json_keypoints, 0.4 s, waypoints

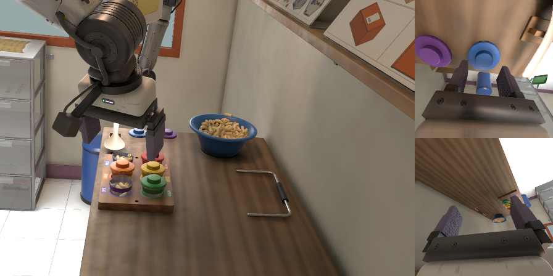R 255 -507 472, 2 31 -95, -100 7 0, 94. L -97 558 64, 0 -1 -100, -93 -36 0, 57. Base. Camera 503 -1142 775, -17 91 -39, 96 24 13
{"right": {"points": [252.5, -543.7, 586.4, 311.6, -510.7, 472.1, 197.9, -502.6, 472.5]}, "left": {"points": [-96.3, 559.2, 184.3, -132.5, 544.4, 64.5, -60.6, 572.4, 64.1]}, "base": [0.0, 0.0, 0.000]}

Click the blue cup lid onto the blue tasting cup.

{"right": {"points": [252.8, -543.7, 586.4, 311.9, -510.6, 472.1, 198.2, -502.6, 472.5]}, "left": {"points": [-96.0, 559.1, 167.9, -132.2, 544.7, 48.0, -60.2, 572.6, 47.8]}}
